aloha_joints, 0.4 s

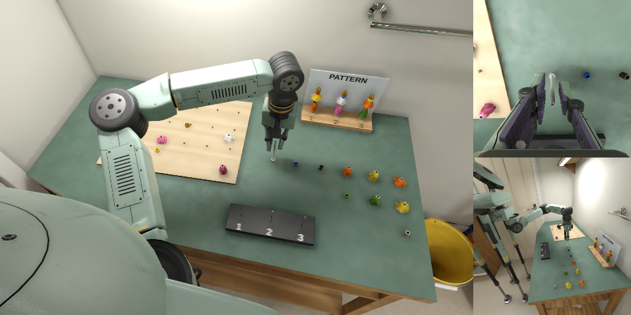R joints -38 104 83 104 75 93 113, 694 -131 87, 0 0 -100, 0 -100 0, 19. Torso joints 574. Base. Camera 178 -151 738, 56 15 -82, 22 -97 -2
[-0.663, 1.809, 1.448, 1.813, 1.311, 1.627, 1.966, 0.16, 0.574, 0.000, 0.000, 0.000]

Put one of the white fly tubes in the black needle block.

[-0.663, 1.809, 1.447, 1.812, 1.310, 1.628, 1.967, 0.00, 0.575, 0.000, 0.000, 0.000]
